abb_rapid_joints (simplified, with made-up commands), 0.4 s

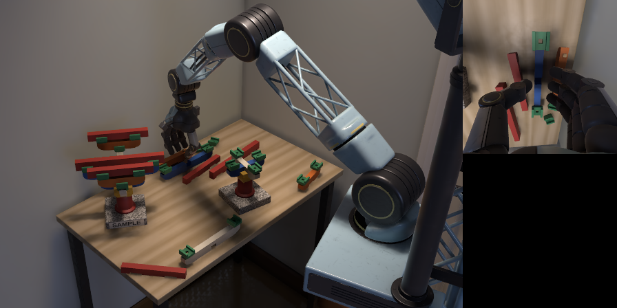R joints 11 51 -15 84 17 43 -13, 799 -281 86, 6 -3 -100, 94 -33 7, 30, tips 0 -27 176, 30 26 178, 0 26 178, -30 26 178. Torso joints 470. Camera -102 1186 1226, 36 -74 -56, -89 -45 1
MoveAbsJ [11.3,51.5,-14.8,83.8,16.7,42.9,-12.7], v10, fine, tool0;
g_MoveTo 29.8;
Set_thumb [0.0,-26.9,175.9];
Set_index [30.3,25.9,178.2];
Set_middle [0.0,26.1,178.3];
Set_ring [-30.3,25.8,178.0];
Set_torso [469.9];

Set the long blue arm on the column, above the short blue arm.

MoveAbsJ [11.4,51.8,-14.6,83.9,16.8,42.4,-12.9], v20, fine, tool0;
g_MoveTo 29.6;
Set_thumb [0.0,-27.9,176.1];
Set_index [30.3,25.6,178.2];
Set_middle [0.0,24.7,178.2];
Set_ring [-30.3,25.4,178.0];
